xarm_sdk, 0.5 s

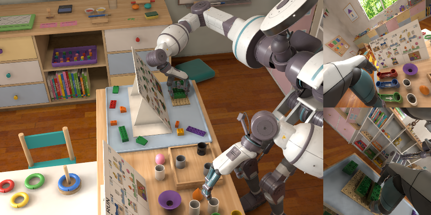R 336 -455 46, 7 18 -98, -93 38 0, 36, tips 21 20 153, 21 98 154, 9 55 80. L 661 299 273, 0 0 -100, -100 0 0, 119, tips 22 14 152, 30 -130 154, 6 -130 154. Camera 1243 889 1255, -39 -67 -63, -85 52 -2
right.set_servo_cartesian([336.3, -455.3, 46.2, 179.8, 11.2, -112.4])
right.set_gripper_position(259)
right.move_thumb(21.5, 19.7, 153.2)
right.move_index(21.5, 97.7, 154.4)
right.move_middle(8.9, 55.1, 79.5)
left.set_servo_cartesian([660.7, 298.7, 272.9, -179.8, 0.0, -90.1])
left.set_gripper_position(850)
left.move_thumb(21.5, 13.5, 151.9)
left.move_index(29.9, -129.7, 153.6)
left.move_middle(5.8, -130.2, 154.5)

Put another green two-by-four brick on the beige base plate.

right.set_servo_cartesian([335.7, -455.9, 41.7, 179.8, 11.2, -112.3])
right.set_gripper_position(151)
right.move_thumb(22.7, 38.0, 150.4)
right.move_index(23.6, 79.9, 151.8)
right.move_middle(8.9, 55.2, 79.4)
left.set_servo_cartesian([660.6, 298.9, 272.9, -179.8, 0.0, -90.1])
